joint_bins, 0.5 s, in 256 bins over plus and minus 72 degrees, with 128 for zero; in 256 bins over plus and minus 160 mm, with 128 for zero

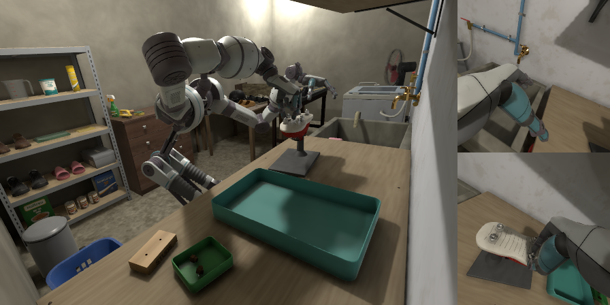R joints -3 124 59 130 82 -86 95, 624 -238 225, 0 0 -100, 89 -45 0, 10, tips 20 37 153, 23 79 154, 9 55 80. L joints 81 33 -6 113 55 -88 61, 796 208 222, 19 -71 -68, -97 -23 -3, 119, tips 21 13 152, 30 -130 154, 6 -130 154. Torso joints 288. Camera 648 -1240 467, -27 89 -37, 96 25 -8

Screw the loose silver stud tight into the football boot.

122 108 134 121 150 166 28 20 128 128 128 128 128 128 128 125 133 128 128 128 128 128 128 128 255 128 128 128 128 128 128 128 128 128 128
